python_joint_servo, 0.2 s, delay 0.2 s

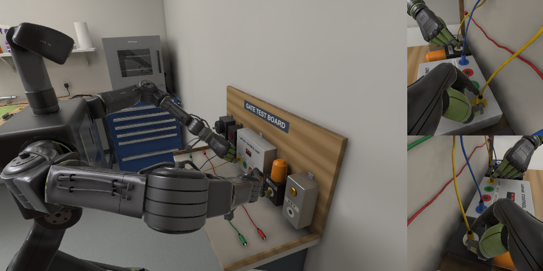R joints 100 42 -129 87 10 6 23, 632 -167 73, 77 2 -64, -3 100 0, 7, tips 14 32 124, 16 62 126, 7 45 63, -10 43 56, -22 41 51. L joints 96 32 -123 86 41 -2 -7, 633 74 73, 78 -6 -63, 8 100 1, 8, tips 16 -31 125, 16 -63 126, 6 -45 63, -10 -42 56, -22 -41 51. Torso joints 433. Base. Camera 250 -684 585, 28 86 -42, 94 -33 -4
right.servo_j([1.741, 0.731, -2.243, 1.511, 0.177, 0.105, 0.406])
right.gripper.move(0.007)
right.move_thumb(0.014, 0.032, 0.124)
right.move_index(0.016, 0.062, 0.126)
right.move_middle(0.007, 0.045, 0.063)
right.move_ring(-0.010, 0.043, 0.056)
right.move_little(-0.022, 0.041, 0.051)
left.servo_j([1.677, 0.562, -2.149, 1.503, 0.716, -0.029, -0.117])
left.gripper.move(0.008)
left.move_thumb(0.016, -0.031, 0.125)
left.move_index(0.016, -0.063, 0.126)
left.move_middle(0.006, -0.045, 0.063)
left.move_ring(-0.010, -0.042, 0.056)
left.move_little(-0.022, -0.041, 0.051)
torso.move(0.433)
base.move(0.000, 0.000, 0.000)

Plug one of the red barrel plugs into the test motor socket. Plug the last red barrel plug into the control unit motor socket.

right.servo_j([1.763, 0.738, -2.254, 1.546, 0.185, 0.063, 0.419])
right.gripper.move(0.010)
right.move_thumb(0.015, 0.029, 0.124)
right.move_index(0.015, 0.064, 0.126)
right.move_middle(0.007, 0.044, 0.072)
right.move_ring(-0.011, 0.042, 0.064)
right.move_little(-0.022, 0.040, 0.057)
left.servo_j([1.662, 0.588, -2.097, 1.544, 0.707, -0.103, -0.117])
left.gripper.move(0.010)
left.move_thumb(0.015, -0.029, 0.125)
left.move_index(0.015, -0.065, 0.125)
left.move_middle(0.006, -0.043, 0.073)
left.move_ring(-0.010, -0.041, 0.065)
left.move_little(-0.021, -0.039, 0.056)
